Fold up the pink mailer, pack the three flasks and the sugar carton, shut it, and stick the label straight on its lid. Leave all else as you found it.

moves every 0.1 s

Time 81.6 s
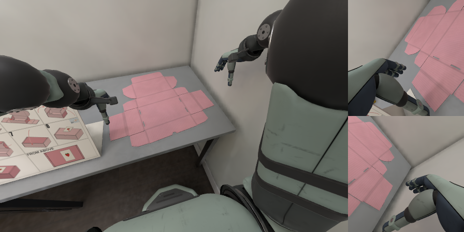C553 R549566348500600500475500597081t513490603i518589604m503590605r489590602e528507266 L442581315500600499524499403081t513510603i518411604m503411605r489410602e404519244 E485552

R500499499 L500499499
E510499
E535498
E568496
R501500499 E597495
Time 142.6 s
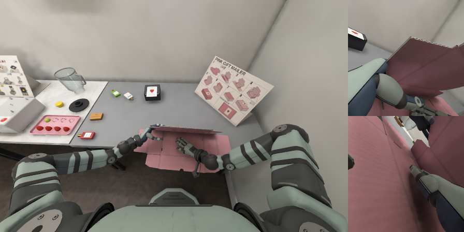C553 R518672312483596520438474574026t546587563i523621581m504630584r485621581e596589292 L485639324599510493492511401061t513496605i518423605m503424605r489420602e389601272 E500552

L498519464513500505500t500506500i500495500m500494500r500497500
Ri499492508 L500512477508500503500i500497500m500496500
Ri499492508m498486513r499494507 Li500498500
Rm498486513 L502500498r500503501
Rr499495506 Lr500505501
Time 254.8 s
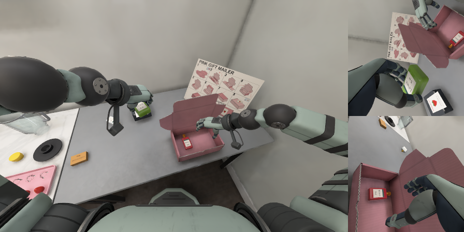C553 R537619315492600504414491550069t512499605i517579606m503580606r489580602e619563264 L474577317476591534418500443041t512489605i517436605m504436605r489439602e402524265 E500552

L553509490500507500500e541484522
L552514492500508500500
L551520494500508499500
L547525496500508499500
L542532498500508500500
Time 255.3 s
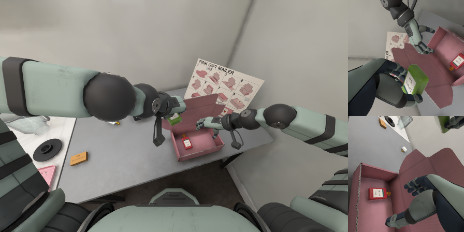C553 R537619315492600504414491550069t512499605i517579606m503580606r489580602e619563264 L502586314481591536411500455041t512489605i517436605m504436605r489439602e425519277 E500552

L536538501501508500500
L530543504501508499500e532522532
L525547506500507499500e527529533
L519550508500507500500e522533531
L513552509500506500500
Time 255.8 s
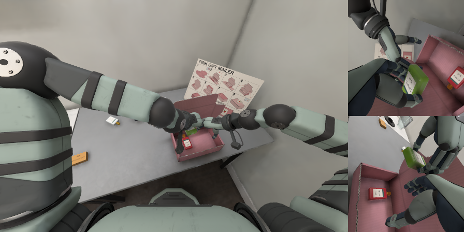C553 R537619315492600504414491550069t512499605i517579606m503580606r489580602e619563264 L518610316486591538405499467041t512489605i517436605m504436605r489439602e442530292 E500552

L509552509501506499500
Ri501502499m502504499 L508551508500506500500t501482497m500504499r500502499
Ri502504499m502507499 L506536507t501483498i500505499m500503499
Ri503512498m504506499 L504516503499501502500m500502499
Ri503516498m505507499 Lt500485498i500504499
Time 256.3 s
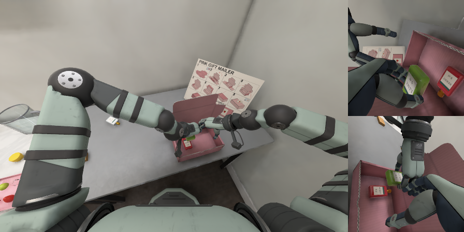C553 R539620315493600503415492553060t512499605i516569607m500574605r488581602e619563263 L520630320491591540403502474041t514492605i517438606m503439606r489442601e444544300 E500552

Ri503517497m505510499 Lt500487499i500503500m501501499
Ri503519496m505511499 L504500498t499489499i501502499m501501499r500500501
Ri504520496m505512499 L504518498e511515506
Ri504521495m506513499 L505538496t499490499i500502499m500500499e515529511
Ri503522495m505512499 L504548494t500488499i500503500m500502499r500501500e518534511
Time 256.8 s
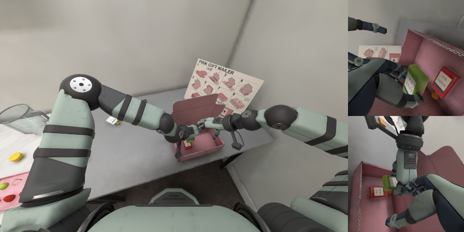C553 R538620315492600504414492551066t512499605i518571606m505583604r489581602e619563263 L521638320491592539404502474042t513491605i518436605m503436606r489441603e445551303 E500552

Ri503524495m500500501 L502546494t500485498i500507499m500505498r500503499e516533509
Ri499502500m497495501 L499534497t501480497i500511498m500507498
Ri498490503m497493501 L498521498t500484498i500508499m500505499
Ri497488504 L498509499t500495500i500502500m500501500r500501500
Ri498492502m499498500 Lt500501500i500499500m500499500r500499500
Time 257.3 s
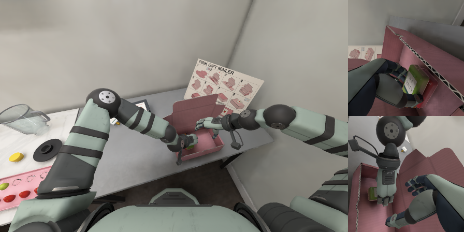C553 R537619315492600504414491550071t512499605i518584604m504581605r489581602e619563264 L521654319490591539403500474042t514490605i518436605m503436606r489441602e449563306 E500552

Ri499496501 Li500499500m500499500
Lt499501500i500499500m500498500r500498501
Lt499501500i500499500r500497501
Lt499503500i500496500m500497500r500495501
Lt500506500i500493500m500492500r501489500
Lt500505500i500492500m500491500r501487500
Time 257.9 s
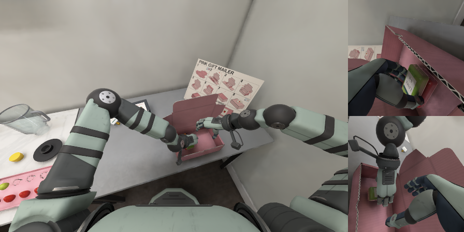C553 R537619315492600504414491550069t512499605i517580605m503580605r489581602e619563264 L521654319490591539403500474051t513494605i518431606m503432606r489436603e449563306 E500552

Lt499502500r501486499
Lr500493499
Lr500498499
Lr500501500
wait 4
L498500499
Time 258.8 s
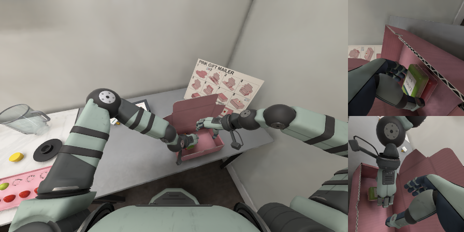C553 R537619315492600504414491550069t512499605i517580605m503580605r489581602e619563264 L521654319490591539403500474059t512497605i518425605m503425606r490425602e449563306 E500552

hold
hold
hold
L499477499
L498454499
L497444498e489460489
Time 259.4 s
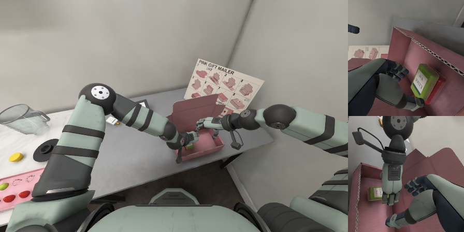C553 R537619315492600504414491550069t512499605i517580605m503580605r489581602e619563264 L521645319490591539403500474059t512496605i518425605m503425606r490425602e448555304 E500552

L495446497t500502500i500497500m500498500r500497500
L488446496500498500500t500505500i500495500m500495500r500495500
Ri502503500 L482445496501496499500m500494499r500494500
Ri502500500 L477444496501494498500m499493499r500494499
Ri505495502 L473444496501493497500m498492498r500495499e465468474
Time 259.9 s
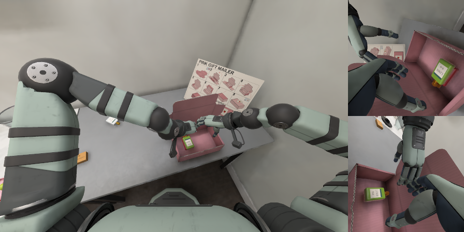C553 R537618315491599505414489551071t512499605i515584604m503580605r489581602e619563263 L512619317487591539405499470067t512501605i518421606m505423606r489420602e438535295 E500552

Ri503496501 L468452494500493499500m498495499r500499500
L466456494500493499500m499500500r500501500
L467457494500493500500
L468457494500494500500
L465459497500493500500m500501500
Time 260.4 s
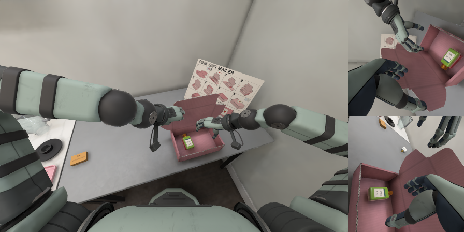C553 R537619315492600504414491550069t512499605i518580605m503580605r489581602e619563264 L496595315484591538409500459069t512502605i518421606m503419605r489419602e419523278 E500552

L461463502500491500500
L456472509499489500500e468505477
L454482515499488500500
L453494521500488501500
L453504525500488501500
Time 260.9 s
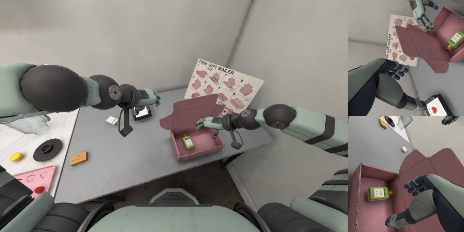C553 R537619315492600504414491550069t512499605i518580605m503580605r489581602e619563264 L473583321477592533418500442069t512502605i518421606m503420605r489419602e403525267 E500552

L456513527500488500500
L459520526500489500500
L460525526501489501500
L461528526501490501500
L463529525500491500500e486525507
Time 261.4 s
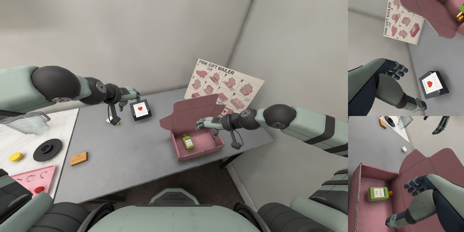C553 R537619315492600504414491550069t512499605i518580605m503580605r489581602e619563264 L451594336470591528432500427069t512502605i518421606m503420605r489419602e394535267 E500552

L463531524500492500500
L463532523500492500500
L463531522501492500500
L463531520501493500500
L462531519501493500500
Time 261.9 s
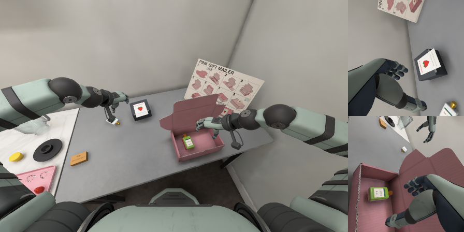C553 R537619315492600504414491550069t512499605i518580605m503580605r489581602e619563264 L431611348467591523443500418069t512502605i518421606m503420605r489419602e388548269 E500552

L460530519500493500500
L459530518500493500500
L459530517500494500500
L459528516501494500500
L457527515501494500500e497519504
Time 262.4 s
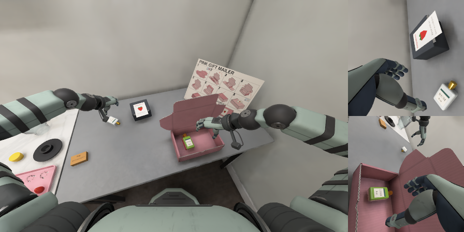C553 R537619315492600504414491550069t512499605i518580605m503580605r489581602e619563264 L410627358464592519454500411069t512502605i518421606m503420605r489419602e385556270 E500552

L459525513501494500500
L474515507
L491504502
hold
hold
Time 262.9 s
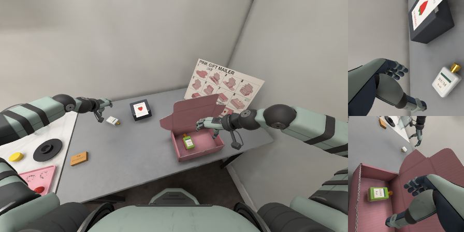C553 R537619315492600504414491550069t512499605i518580605m503580605r489581602e620563264 L398634362463591517458500409069t512502605i518421606m503420605r489419602e385561270 E500552

hold
hold
L501499499
L502499499
hold
hold
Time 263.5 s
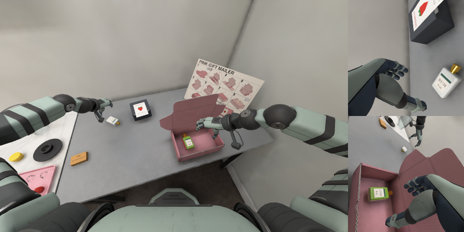C553 R537619315492600504414491550069t512499605i518580605m503580605r489581602e619563264 L398634362463591517458501409069t512502605i518421606m503420605r489419602e385561271 E500552

L501499499
hold
L499510498500498500500
L497530498500495500500
L496546498500494500500
L498551499500496500500
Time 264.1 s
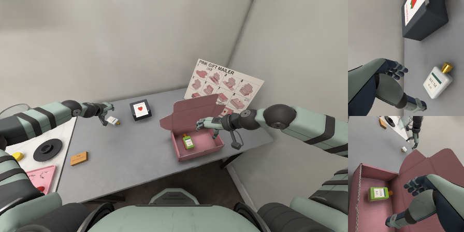C553 R537619315492600504414491550069t512499605i518580605m503580605r489581602e619563264 L397645362462591515463500407069t512502605i518421606m503420605r489419602e386565274 E500552

L499544498500498500500t500498500i500502500m500503500r500503500
L500532498t500496500m500502500
L500517499t501484501i500509501m500505500
Lt500499500i500501500m500501500
L501500499t500493500i500504500m500503500
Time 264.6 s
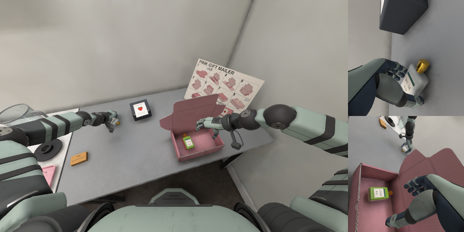C553 R537619315492600504414491550069t512499605i518580605m503580605r489581602e619563264 L397660362462591514465500406055t513492605i518426606m503423605r489422602e389571278 E500552

Lt500506499i500496499m500499500
Lt500501499i500500499m500504500r500504500
Lt500498499i500503499m500507500r500508500
Lt500493500i500508500m500510500r500510500
Lt500495500m500507500
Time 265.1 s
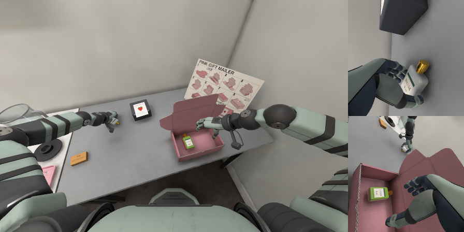C553 R537619315492600504414491550069t512499605i518580605m503580605r489581602e619563264 L397660362462591514465500406051t513492604i518428605m503430605r489429602e389571279 E500552

Lt500495500i500506500m500502500r500505500
Lt500496500i500505500m500498500r500505500
Lt500494500m500502500r500505500
Lt501479496i499511499m500507499
Lt503465489i499519496m500512497
Lt503461486i499522495m500512497
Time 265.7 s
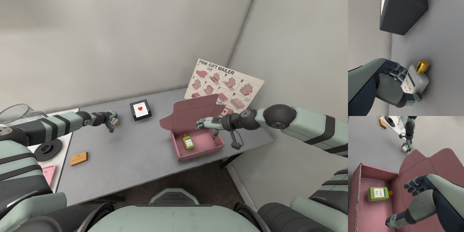C553 R537619315492600504414491550069t512499605i518580605m503580605r489581602e619563264 L397660362462591514465500406041t513487604i517434605m503433605r489435602e389571279 E500552

Lt503464487i500523494m500514497r501505499
L500500499t502468490i500521495m501513497
Lt501473493i500517497m501511498r501504499
Lt500479496i499513498m501509499r500503500
Lt499485497i500510499m500507499r500502500
Lt499489498i500508499m500506499r500501500
Lt498492499i500506499m500505499
Lt499490499i500507499
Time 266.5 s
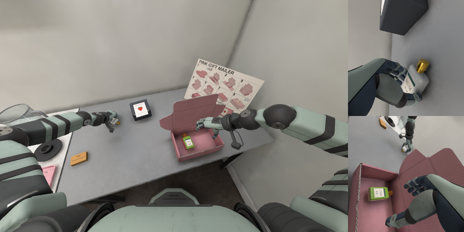C553 R537619315492600504414491550069t512499605i518580605m503580605r489581602e619563264 L397660362462591514465500406042t513488605i518434605m503433606r489436602e389571279 E500552

Lt499485498i500510499m500506499
L500490498t501477495i500513498m500508498r500502500
L500473498t501476495e495489492
L500457500i499513498m500509498e493484488
L500452499t501478495m500508498e494483488
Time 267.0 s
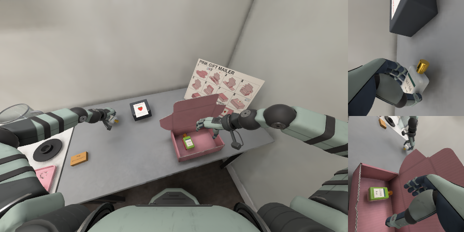C553 R537619315492600504414491550069t512499605i518580605m503580605r489581602e620563264 L397651361462591514465500406041t513488605i518435605m503433605r489436602e387567275 E500552

L501452499t500479496i499512498
L501454499t500480496
L500463499t500481496i500511498r501502500
L500481499t500482497m501507499
hold
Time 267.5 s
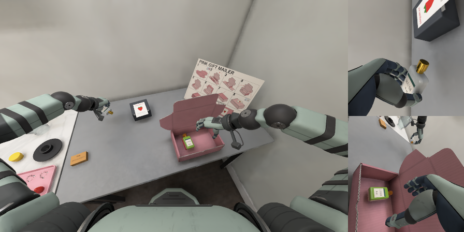C553 R537619315492600504414491550069t512499605i518580605m503580605r489581602e619563264 L397632361462591515465500406041t513488605i517435605m503434605r489436602e385559270 E500552

Lt500482497
Li500510499
R512499502501493501500 Lt500483497
R533497508503481503500
R549495513505473505500
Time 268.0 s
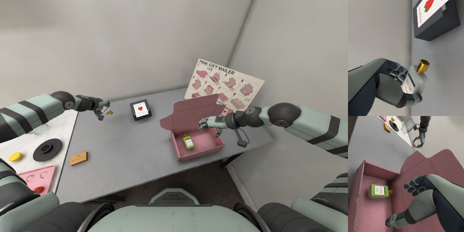C553 R541619316491599505410490543069t512499605i518580605m503580605r489581602e622565260 L397631361462591514465500406041t513488605i518435606m504434606r490436602e385559270 E500552

R555496514506470505500 Lt500484497i499509498m500506498
R554496514506469505500
R553496515505469504500 Lm500506499
R545495513504473504500 Lt501481497i500510499m500506499
R533495509503479503500 Lt501478496i500512498m500507499
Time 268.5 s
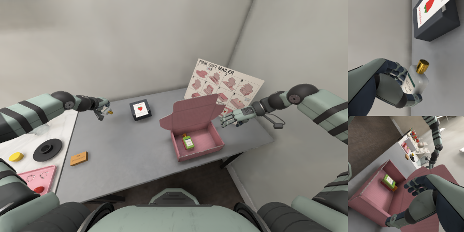C553 R570617324477597506403479485069t512499605i518580605m503580605r489581602e618561264 L397631361462591514465500406042t513488604i518435605m504434606r490437602e385559271 E500552

R523497507503485502500 Lt501477495m500508498
R521498506503487501500 Lt501478496
R523498506503487502500 Lt501480496i499511498m500507498
R530497509504483502500
R537496510504479502500 Lt501481496
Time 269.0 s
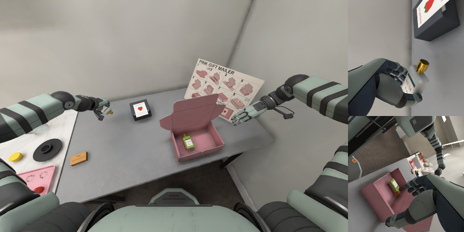C553 R584615329471596506412476458069t512499605i518580605m503580605r489581602e606548277 L397631361462591514465500406041t513488605i518435605m503434605r490437602e385559270 E500552

R535496508503480502500 Lt501482497
R520498503501489501500 Li500510498
Lt500482497
R501500497501500500500
Lt500481497
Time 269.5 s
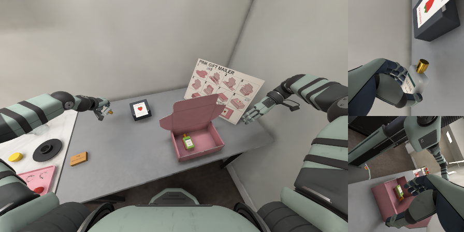C553 R593614331469595503422476442069t512499605i518580605m503580605r489581602e600548283 L397631361462591514465500406041t513488605i518435605m503434605r490437602e385559270 E500552

R499500498500500500500
Lt500480496i500511498
hold
hold
hold
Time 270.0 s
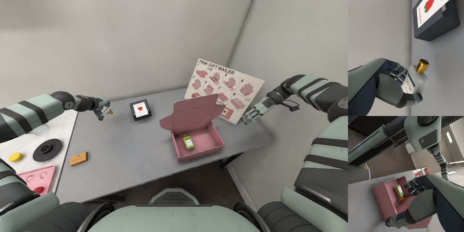C553 R593614331469595502422476442069t512499605i518580605m503580605r489581602e600548283 L397631361462591514465500406041t513488605i518435605m503434605r490437602e385559270 E500552

B499498502
R500500499 B493490512
B485478527
B477465542
R504499494 B471456552
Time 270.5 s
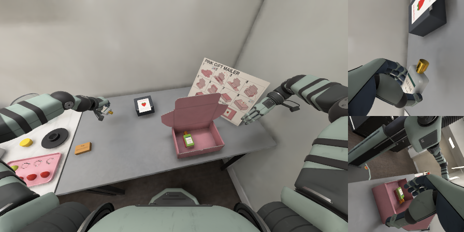C553 R594614330469595502422476442069t512499605i518580605m503580605r489581602e601548282 L398632360462592514465500406041t513488605i518435605m503434605r490437602e385559273 E500552

B469452556
B470454554
B473459549
B479469538
B488481523
